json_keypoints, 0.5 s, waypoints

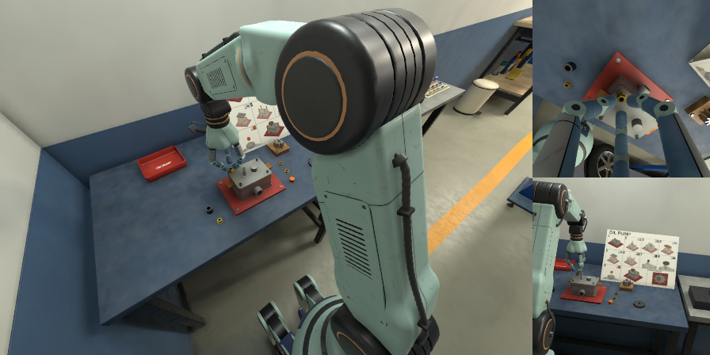R 474 28 117, -4 -3 -100, 16 -99 2, 18, tips 0 -17 146, 15 9 147, -15 8 146. Camera 47 168 554, 55 -36 -76, -55 -84 0
{"arm": {"points": [479.4, 31.7, 236.5, 471.0, 46.8, 116.3, 477.1, 9.0, 117.2], "thumb": [0.0, -17.2, 146.3], "index": [15.2, 8.7, 147.0], "middle": [-14.6, 8.5, 146.2]}}

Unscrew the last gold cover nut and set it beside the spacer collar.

{"arm": {"points": [478.4, 32.0, 221.0, 490.6, 37.7, 100.2, 457.6, 17.9, 102.1], "thumb": [0.0, -17.3, 146.3], "index": [15.0, 8.7, 147.0], "middle": [-14.9, 8.7, 146.3]}}
